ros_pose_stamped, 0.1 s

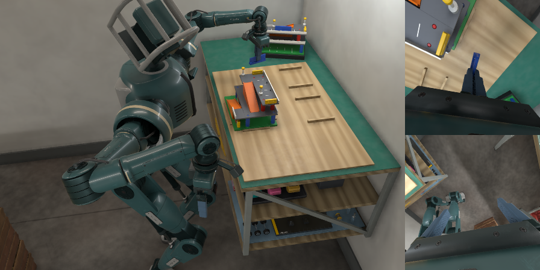R 287 -385 257, 0 0 -100, 0 -100 0, 110. L 337 546 168, 0 1 -100, -58 81 1, 3. Base. Camera 446 -1041 1071, -18 73 -66, 98 21 -4
right_pose: {position: {x: 0.2872, y: -0.3850, z: 0.2572}, orientation: {x: 1.000, y: 0.000, z: 0.000, w: 0.000}}
right_gripper: {position: 0.1100}
left_pose: {position: {x: 0.3372, y: 0.5459, z: 0.1677}, orientation: {x: -0.307, y: 0.952, z: 0.006, w: 0.000}}
left_gripper: {position: 0.0028}
base: {forward: 0.0000, left: 0.0000, turn_left: 0.000}

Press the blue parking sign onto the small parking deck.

right_pose: {position: {x: 0.2873, y: -0.3850, z: 0.2572}, orientation: {x: 1.000, y: 0.000, z: 0.000, w: 0.000}}
left_pose: {position: {x: 0.3564, y: 0.4969, z: 0.1954}, orientation: {x: -0.470, y: 0.883, z: 0.004, w: -0.002}}
left_gripper: {position: 0.0001}
base: {forward: 0.0000, left: -0.0001, turn_left: 0.000}
